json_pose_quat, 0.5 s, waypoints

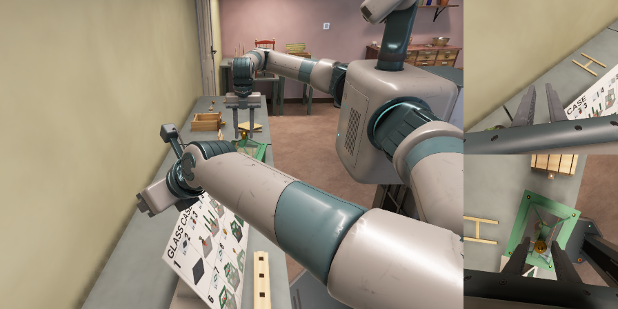R 441 -234 260, 0 0 -100, -100 0 0, 46. L 637 294 347, 63 -44 -64, -57 -82 0, 22. Base. Camera 414 752 724, 7 -87 -49, -100 -6 -4
{"right": {"position": [0.441, -0.234, 0.260], "rotation": [0.003, 0.707, -0.707, 0.000], "gripper": 0.046}, "left": {"position": [0.637, 0.294, 0.347], "rotation": [0.126, 0.865, -0.270, 0.403], "gripper": 0.022}, "base": [0.000, 0.000, 0.000]}

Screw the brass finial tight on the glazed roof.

{"right": {"position": [0.441, -0.235, 0.290]}}
